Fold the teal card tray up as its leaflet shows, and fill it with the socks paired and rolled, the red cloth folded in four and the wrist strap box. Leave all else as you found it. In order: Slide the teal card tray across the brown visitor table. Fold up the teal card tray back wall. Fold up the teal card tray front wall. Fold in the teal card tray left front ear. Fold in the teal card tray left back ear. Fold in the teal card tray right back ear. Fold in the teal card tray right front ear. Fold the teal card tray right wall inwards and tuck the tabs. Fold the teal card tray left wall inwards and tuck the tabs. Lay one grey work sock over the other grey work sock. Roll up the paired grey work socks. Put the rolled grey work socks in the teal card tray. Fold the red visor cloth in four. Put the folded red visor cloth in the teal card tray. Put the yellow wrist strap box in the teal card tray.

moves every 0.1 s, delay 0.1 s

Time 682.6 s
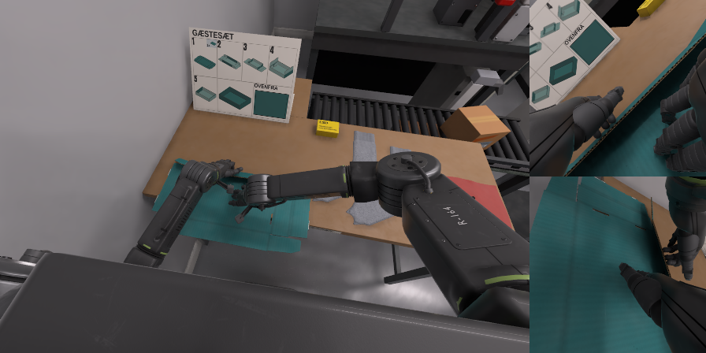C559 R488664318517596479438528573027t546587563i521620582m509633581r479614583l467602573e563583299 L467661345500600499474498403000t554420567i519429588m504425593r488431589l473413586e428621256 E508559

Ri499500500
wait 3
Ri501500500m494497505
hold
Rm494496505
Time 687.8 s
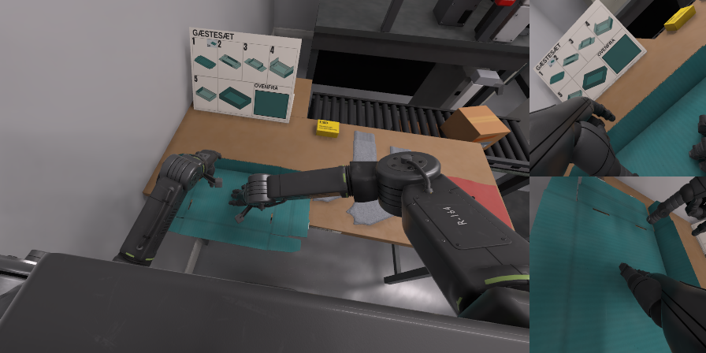C559 R488664319518596479438528573028t546587563i521622580m508633580r479614583l467602573e563583299 L461645346502599511482511402060t514510603i513411604m505463563r491466557l482467551e424620252 E508559

L498502485503500499500t500487495i500517489
L495504473506500499500t500485487i500514487
L492506462508500498500t500488488i501508490
L490508454510500498500t499495493i500503496
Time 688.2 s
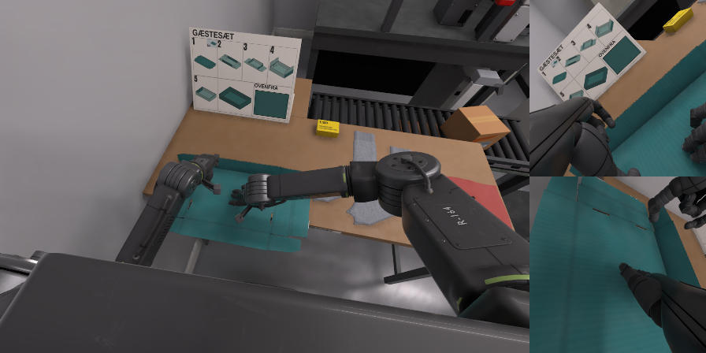C559 R488664318518596479438528573028t546587563i521622580m508633580r479614583l467602573e563583299 L460646341502599514482514403034t514494596i513430593m505463563r491467556l482467550e423620248 E508559

L489509450510500498500t499498497
L490509449511500498500t500498499i500502500
L490509449511500498500t500500499i500500501
L490509448511500498500t500498500i500503500
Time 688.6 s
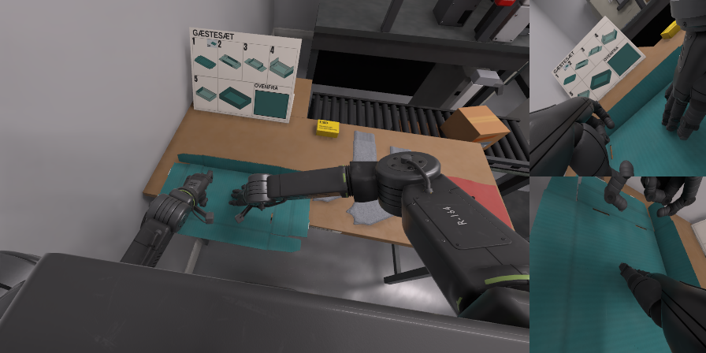C559 R488664319518596479438528573028t546587563i521622580m508633580r479614583l467602573e563583299 L457648327505597525483525405029t513489591i513433591m505463563r491467556l482467550e420616229 E508559

L489510448511500498500t500500499i500499500
L490513450511500499500
L490516453510500499500
L492522460509500499500
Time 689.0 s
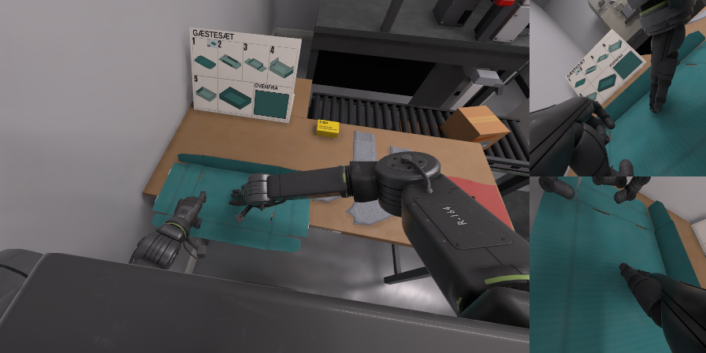C559 R488664319518596478438528573028t546587563i521622580m508633580r479614583l467602573e563583299 L454651312507593536483536408028t513489590i513433591m505463563r491467556l482467550e421608209 E508559

L494527467508500499500
L496527476506500499500
L497524482504500499500
L498516489
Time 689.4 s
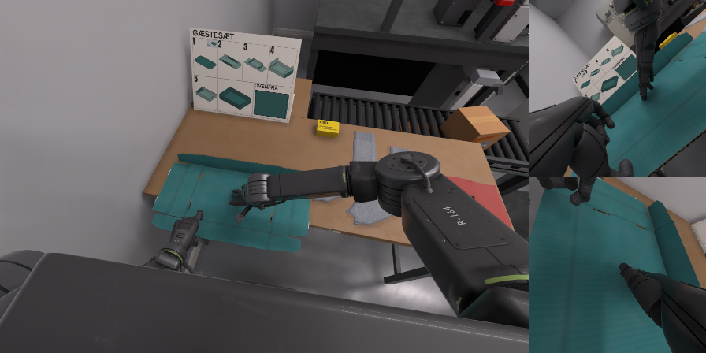C559 R488664319518596478438528573028t546587563i521622580m508633580r479614583l467602573e563583299 L452658303508590543484544412028t513489590i513432591m505463563r491467556l482467550e426602198 E508559

hold
L500504498
L500502500500500500500
hold
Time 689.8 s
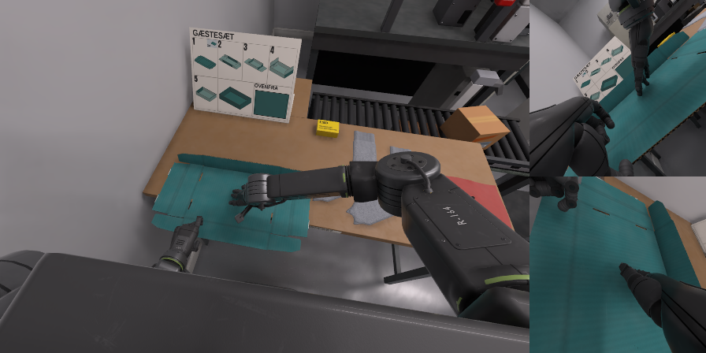C559 R488664319518596478438528573028t546587563i521622580m508633580r479614583l467602573e563583299 L452661301508589544484545412028t513489590i513432591m505463563r491467556l482467550e428601196 E508559

hold
L501504500
R501505500 L501509500
L501513500
R502506500 L501514501
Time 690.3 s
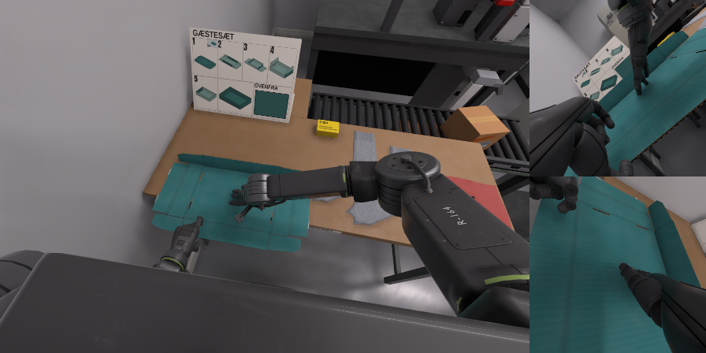C559 R488664319518596478438528573028t546587563i521622580m508633580r479614583l467602573e563583299 L452663301508589545484545412028t513489590i513432591m505463563r491467556l482467550e428601197 E508559

R502506500 L501515501
L501514503
L502511505
Rr500499499 L502507508
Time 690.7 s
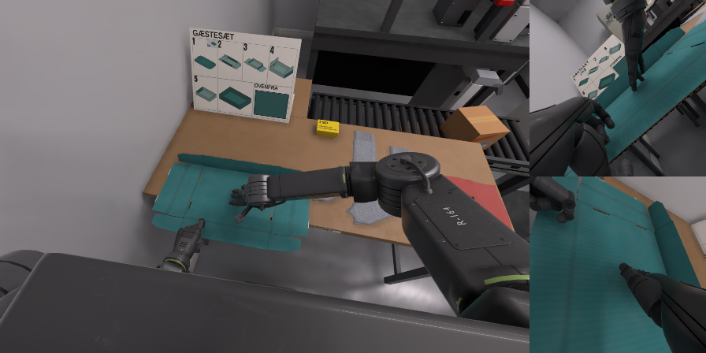C559 R488664319517596479438527573028t546587563i521622580m508633579r479614583l467602573e563584299 L452666301508589545484545412028t513489590i513432591m505463563r491467556l482467550e429603198 E508559

Rr499499499 L502503511
Rr499499499 L502501513
L502501513
L502501512
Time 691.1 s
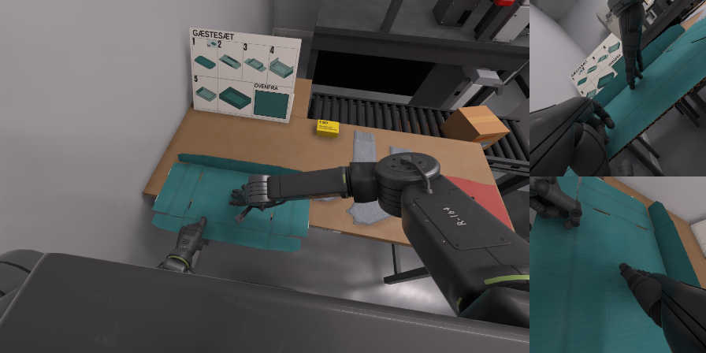C559 R488664319517596479438527573028t546587563i521622580m508634579r479613582l467602573e563584299 L452668303508589545484546412028t513489590i513432591m505463563r491467556l482467550e430605200 E508559

L502500509
L501500506
hold
hold
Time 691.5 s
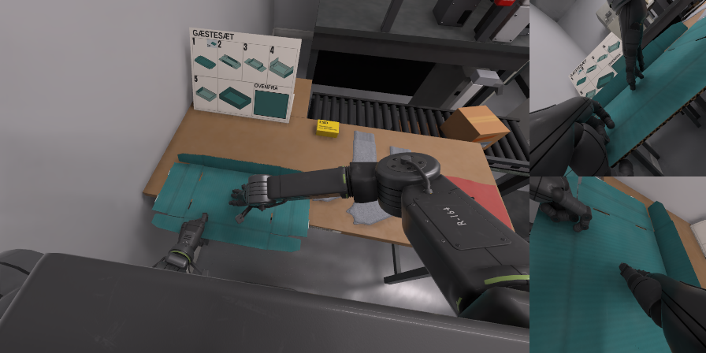C559 R488664319517596479438527573028t546587563i521622580m508634579r479613582l467602573e563584299 L453669306508589545484545412028t513489590i513432591m505463563r491467556l482467550e430607203 E508559

hold
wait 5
L500496501
L500492501
L500488501
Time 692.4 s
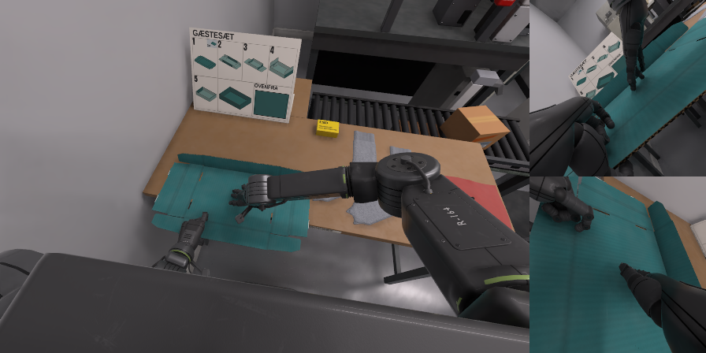C559 R488664319517596479438527573028t546587563i521622580m508634579r479613582l467602573e563584299 L453668307508589545484545412028t513489590i513432591m505463563r491467556l482467550e430607203 E508559

L500487501499500500500
L501485503498500500500
L501485504497500501500t500500501
Ri500502497 L502484506497500501500t500499500
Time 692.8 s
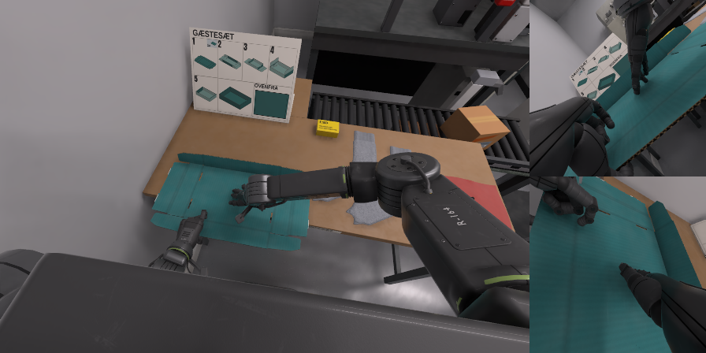C559 R488664319517596479438527573029t546587563i521622579m508634578r478613581l467602573e563584299 L453664307508590544484544412029t513490591i513432591m505463563r491467556l482467550e428606202 E508559

Ri501501498r500500499 L502484507497500501500t500499499
Rr500499499 L503485509497500500500
Rm498493510 L503486511497500500500t501498498
Rr499499499 L503488512496500501500
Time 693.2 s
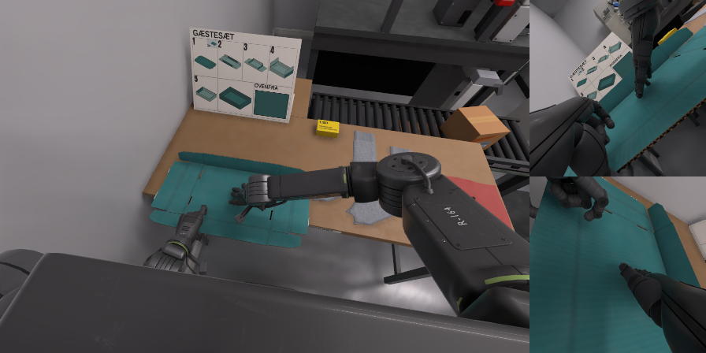C559 R488664319517597480438526574030t546587563i520624577m506636576r478613580l467602573e563584299 L454660309508591541483542411030t512491592i513432591m505463563r491467556l482467550e426606203 E508559

Ri503499501m500491512r499499499 L503489514495500501500
Ri502499501m499492511 L503491515495500501500t502497498
Rr500499499 L504492516495500501500
Rr500499499 L504493517495500501500
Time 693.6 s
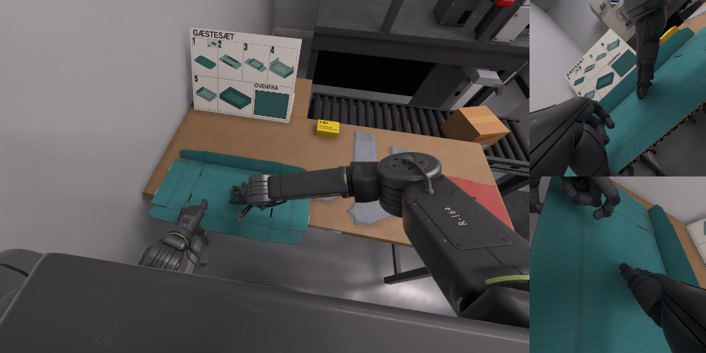C559 R488663320516597480439525575032t546587563i518626574m504637573r477613578l467602573e564584299 L454658312507593537483538409031t512491591i513432591m505463563r491467556l482467550e424607206 E508559

Ri504498503 L504495517495500501500t502496497
Rr500498499 L504496513
Rr500498499 Lt501495497
hold
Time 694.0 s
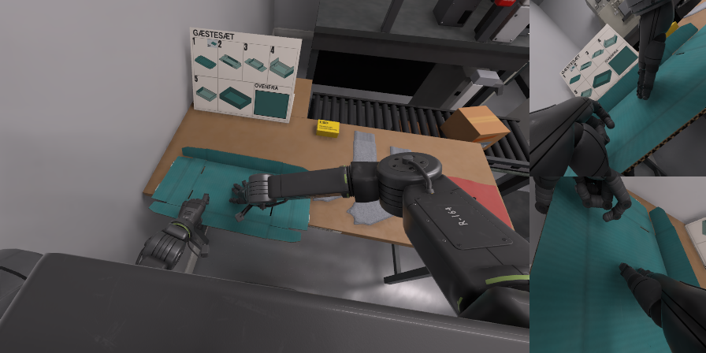C559 R489663320516597481439525575033t546587563i515627572m500638571r476612576l467602573e564584299 L455657316506594533482533407030t513490591i513432591m505463563r491467556l482467550e422610211 E508559

R502508493r500499499 L502497504
Rr499499499
Lt501496497
L502498504498499501500
L501500503493499502500
L501502502487499503500t501496497e489504519
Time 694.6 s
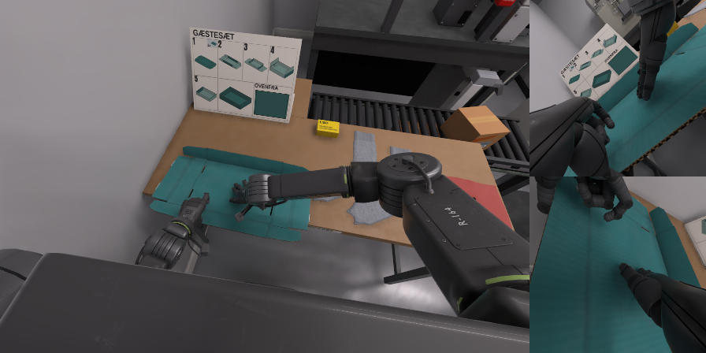C559 R489663320516597481440525576034t546587563i514627571m499639570r475610574l467602573e564584299 L455657316506594532482533407029t513489591i513432591m505463563r491467556l482467550e422610212 E508559

L501504502481500503500
L501505502478500504500
L501505502477500504500
L502505503477500505500t501498498
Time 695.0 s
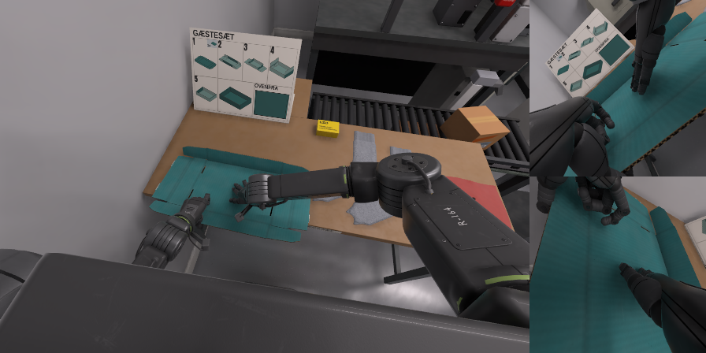C559 R489663320516597480440525576034t546587563i514627571m499639570r475610574l467602573e564584299 L455659315504598520482521404027t513488590i513432591m505463563r491467556l482467550e418611218 E508559

L502504504477500505500
L502504504478500504500
L502504505478500504500t501499499
L502504505479500504500t500500499
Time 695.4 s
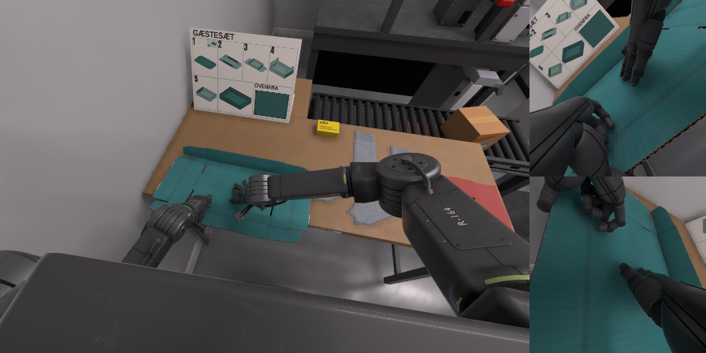C559 R489664320516597480440526576033t546587563i514627571m499639570r475610574l467602573e564584299 L454662315499600495481495402027t514487590i513432591m505463563r491467556l482467550e416614227 E508559

L503503505480500504500
Ri505498504 L504503506481500504500e496504543
Ri504498503 L505502506482500503500e470488559
Ri503499502m506491514 L502502505483500504500e455476568
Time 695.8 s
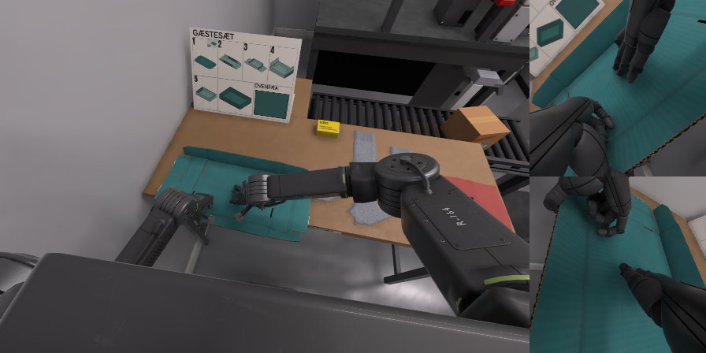C559 R489664320517596479440527575033t546587563i517626574m499638572r475610574l467602573e563584299 L455663315496597475482475405027t514488590i513433591m505463563r491467556l482467550e417617237 E508559

Ri501499501m508492513 L499501504486499503500t500500498e460475557
Ri501500500m509492512 Le476482537
Ri500500499m510492512 L497500501t500500498
Li499497502
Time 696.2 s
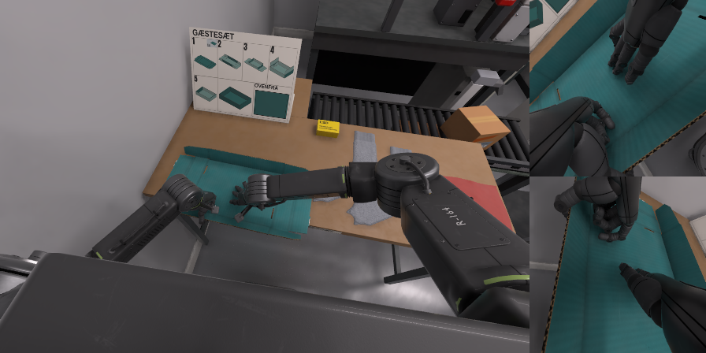C559 R489665319518596478440528575031t546587563i518625576m498637574r475610574l467602573e563584298 L455664315493592462483462409027t513488591i514434590m505463563r491467556l482467550e405610253 E508559

Ri504499501m505493511
Lt500501498i498496502
Ri503500500 Li498496502
Ri501501498 Li498495502
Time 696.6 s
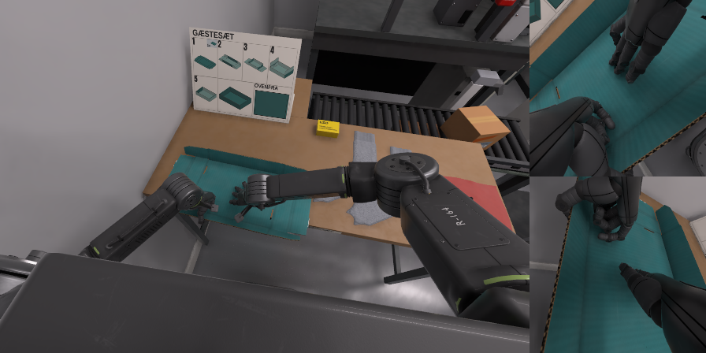C559 R489664319518596479439528574030t546587563i520623578m499636575r475610574l467602573e563584298 L455664315493592461483460410027t513488591i513434591m505463563r491467556l482467550e404609254 E508559

R501504495
R501506495m506492511 Le498498507
R501507495 L500498501t501502498i498494502
R501508495i501501498 L500497503e495494512
R502508496i500501499m506491513 L501495505500500501500e494494513
Rm507490514 L502493508502500500500e493493513
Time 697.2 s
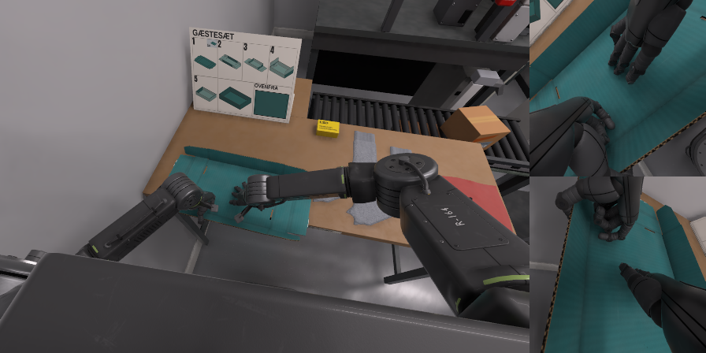C559 R488665319518596479439528575031t546587563i519624577m499637574r475610574l467602573e562584298 L455664315493592461483460410028t512489591i513433592m505463563r491467556l482467550e403609256 E508559

L503492510505500499500t501501498i499495501e492491511
L503490512509499498500t501499499e491491507
L504490513513499498500t501494499i501505499m500500498r500500499l500500499e491492501
L504490514516499497500t501489498i502513497m500500497r500500497l500500498e493495495
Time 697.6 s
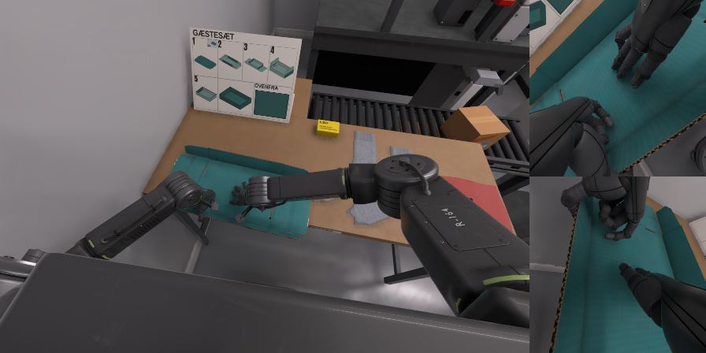C559 R489665320517596480439526575032t546587563i519626575m499638572r475610574l467602573e563584298 L455663317493593464482463409031t512490591i512429593m505463563r491467556l482467550e401606259 E508559

Rm508489516 L505491514518500497500t502483496i503517495
Ri500499502 L505491514519500496500t502486496i501511497m500500497l501500498
L505493514519500496500t502503499i499492501m500500502r500500502l500500501e502505481
R501505495 L504495514519500497500t502507500r500500502
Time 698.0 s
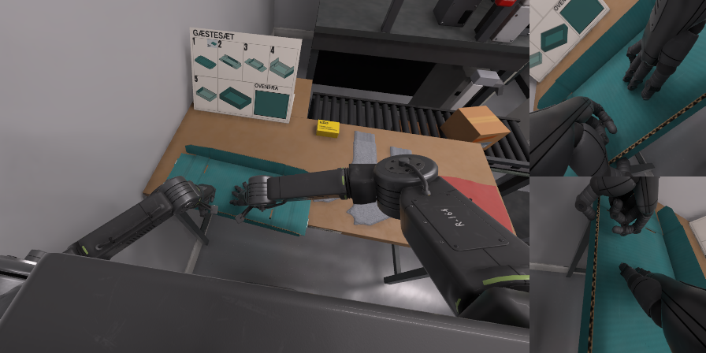C559 R489666320517596479439527575033t546587563i519626574m499638572r475610574l467602573e563585298 L456661322496598481482481404017t511483590i515444589m505463559r492467553l482467548e399605256 E508559

Rm509488517 L504497513518500497500t502507500
Ri500499502 L504498512517499497500t502502499l500500501
L504500511517499497500t503499499
Ri499499502 L504501510516499497500
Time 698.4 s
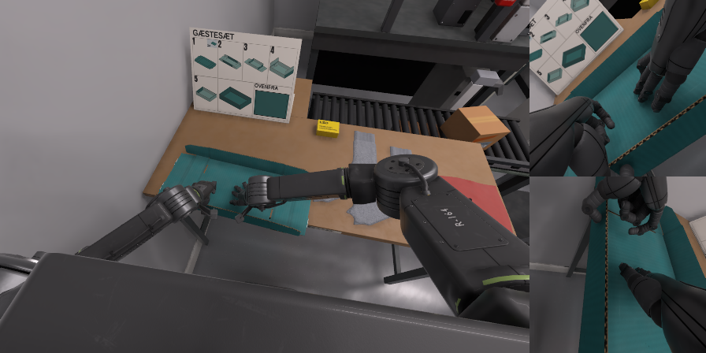C559 R489666320517596479439527575033t546587563i519626574m499638572r475610574l467602573e563585299 L457660326500600500481500402032t512493591i513432591m505463562r492467555l482467550e399606250 E508559

L503503509514500498500t503497498
L503504507511500498500t503496498
Rm510488517 L502504506508500499500
Lt503496498
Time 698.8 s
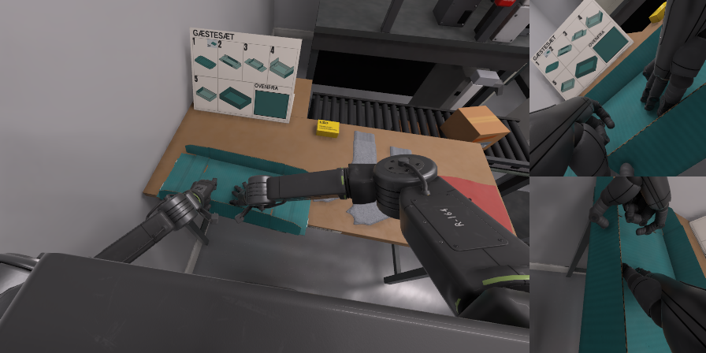C559 R489666320517596479439527575033t546587563i518626574m499638572r475610574l467602573e563585299 L458660329503599514482514403031t512491591i513432591m505463562r492467555l482467550e401608246 E508559

Rt503499500
Lt503496498
Rt505499500m509488517
Ri499499502 Lt503496498
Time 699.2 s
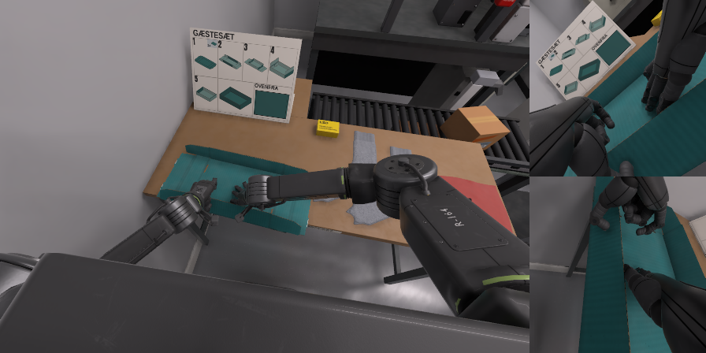C559 R489666320517596479440527575031t543588563i518626574m499638572r475610574l467602573e563585299 L458660330503598518482518403030t513490591i513432591m505463562r492467555l482467550e402608245 E508559

Ri498499502
Rm509487518
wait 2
L502500501t503502502i499495504
L501498499t504508510i499489511
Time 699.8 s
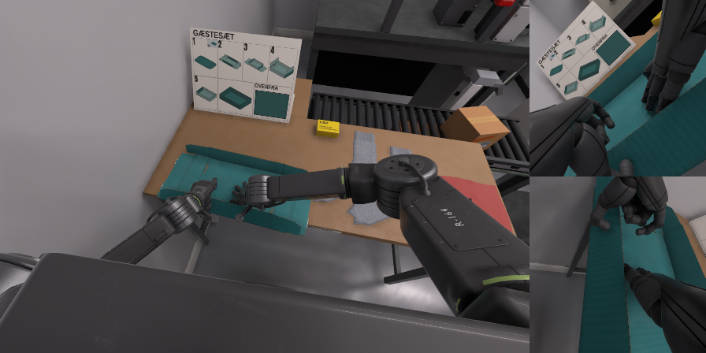C559 R489666320517596479440527575031t544588563i518626574m499638572r475610574l467602573e563585299 L458660330503598518482518403029t513489590i513432591m505463562r492467555l482467550e402608245 E508559

L499496494502499499500t503514514i500485513
L497496489t503517511i501485508
L495495486502499500500t501509505i501491502
L494495484502499500500t502501501
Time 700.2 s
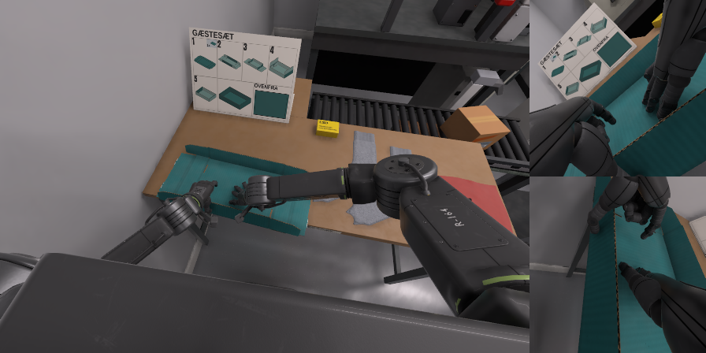C559 R488666320517596479439527575033t548587563i518626574m499638572r475610574l467602573e562585298 L458659329504598518482519403050t516503602i512417604m505463562r492467555l482467550e401608243 E508559

L493495483t501498501
L490496482501499500500t500498500
L485496483501498500500t498499500
L478496486500497500500t497501500
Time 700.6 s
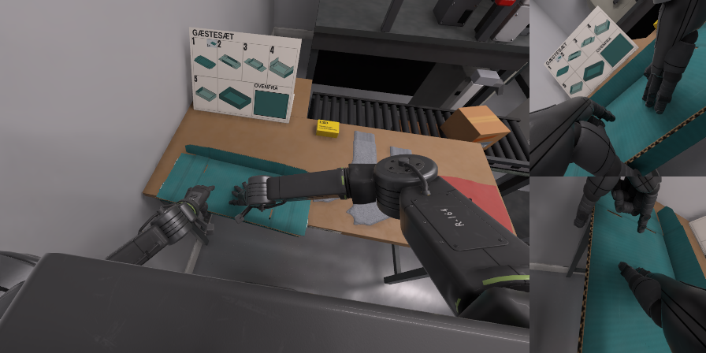C559 R488666319517596479439527575033t548587563i518626574m499638572r475610574l467602573e562585298 L456657323504598520483521404058t517508604i513411604m505463562r492467555l482467550e399606237 E508559

L470495492500496500500t497503499e482480490
L463494498500495500500t497503499e478477495
L459493502500495500500
L458493505500495500500
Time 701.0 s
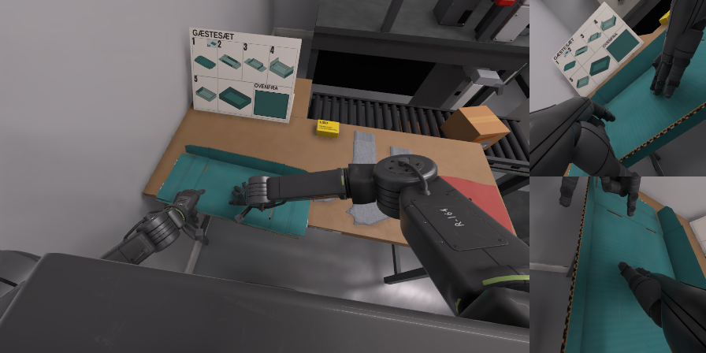C559 R488666319517596479439527575033t548587563i518626574m499638572r475610574l467602573e562585298 L448656320503598521486521403060t514509604i513411604m505463562r492467555l482467550e394600234 E508559

L460495509500496501500
L463498514500496501500
L466501518
L469504521500497500500
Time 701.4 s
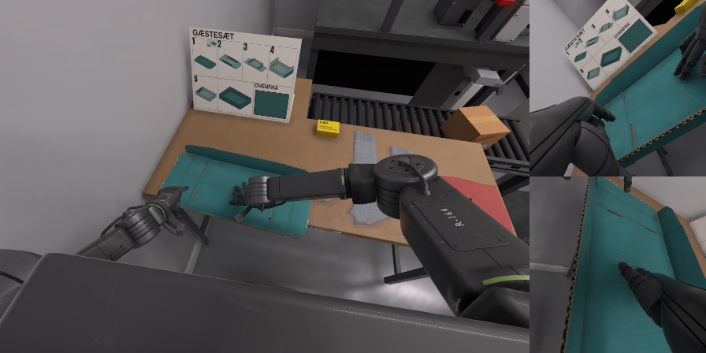C559 R488665319517596479439527575033t548587563i518626574m499638572r475610574l467602573e563585298 L437655322502598521490521403060t513510603i513411604m505463562r492467555l482467550e388593234 E508559

L470505522
Rm508487518 L470505523500498500500
Ri499499502m504488517 L472506520
R496501501500500499500i500499502m502488517 L496503501500500499500
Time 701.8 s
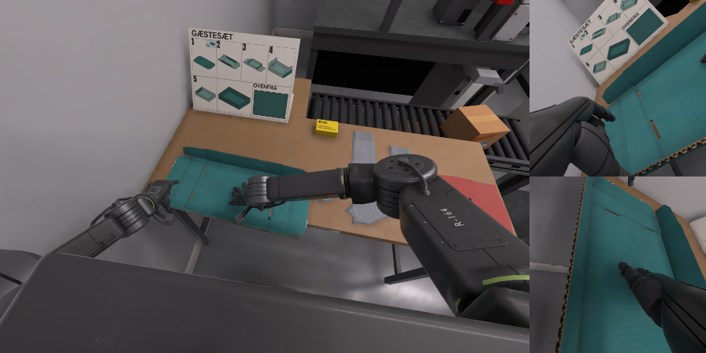C559 R487665320517596479439527574032t548587563i518626574m503638573r475610574l467602573e560585299 L426655329501598521493521402060t513510603i513411604m505463562r492467555l482467550e384591239 E508559

Rm501488517
Ri501500500m501489515
Ri499500500m505489513
L496501501
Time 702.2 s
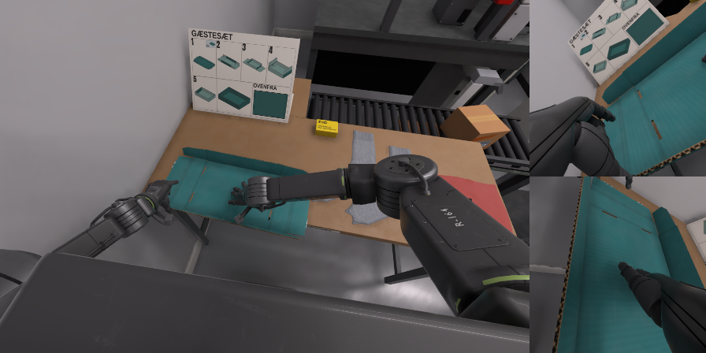C559 R487665320516597481439524575031t548587563i518625576m503635577r475610574l467602573e561585299 L426656328502598521493521402061t513510603i513411604m505463562r492467555l482467550e384591238 E508559

R498503499 L497501501
Le505506495
Le508509492
L497502500e511512489
